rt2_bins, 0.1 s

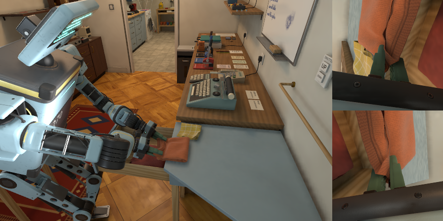R 525 -36 752, 90 -7 -42, 42 -10 90, 9. L 551 67 751, 83 -36 -42, -41 11 -90, 9. Base. Camera 546 -725 1459, 3 84 -55, 100 -5 -4

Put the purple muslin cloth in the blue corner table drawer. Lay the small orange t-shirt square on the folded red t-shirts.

0 122 130 127 128 128 128 245 122 130 128 128 128 128 244 128 128 128
